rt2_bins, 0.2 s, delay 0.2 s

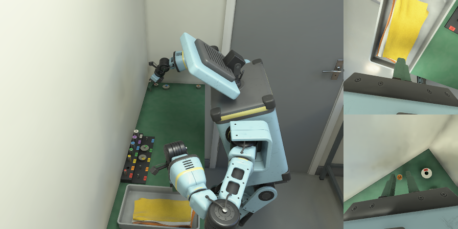R 541 -641 50, 48 -18 -86, -35 -94 0, 28. L 304 309 152, 0 0 -100, 17 -99 0, 0. Base. Camera 244 1122 1148, 7 -79 -60, -100 -9 0

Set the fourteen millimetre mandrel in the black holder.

0 128 128 128 128 128 128 206 128 128 128 128 128 128 255 128 128 128
